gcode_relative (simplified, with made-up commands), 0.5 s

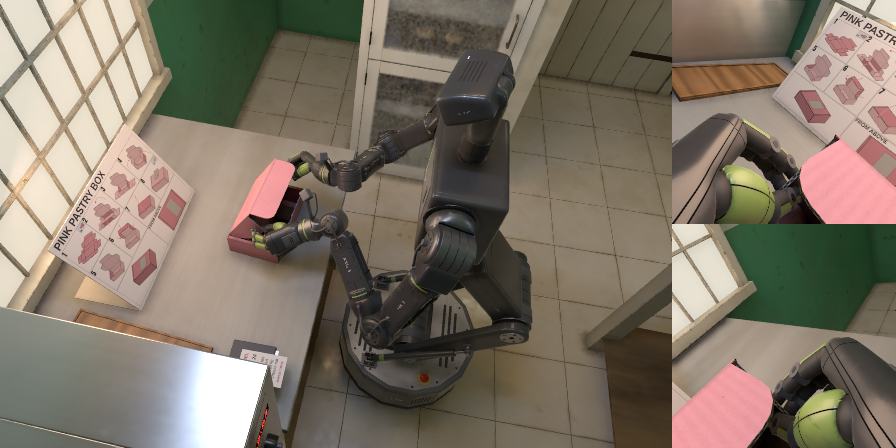R 493 -94 926, 80 27 -53, 32 -95 0, 0, tips 15 40 124, 21 56 126, 4 53 125, -12 49 121, -28 51 109. L 509 117 925, 74 -40 -54, -48 -88 0, 0, tips 16 -41 124, 24 -57 126, 7 -55 125, -10 -43 56, -22 -42 51. Base. Camera 205 826 2075, 8 -56 -83, -98 -20 4

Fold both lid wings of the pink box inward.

T1 G91 G1 X-1.2 Y-6.3 Z-1.2 A-0.4 B0.0 C3.2 S3.8
T1 M100 (thumb) 1.2 -16.3 5.3
T1 M100 (index) 1.7 16.2 5.3
T1 M100 (middle) -0.7 7.2 2.8
T1 M100 (ring) 0.0 1.7 0.0
T1 M100 (little) 0.1 1.2 0.0
T2 G91 G1 X-0.5 Y3.7 Z-2.6 A0.0 B0.0 C-1.6 S0.0
T2 M100 (index) -0.3 1.2 -0.2
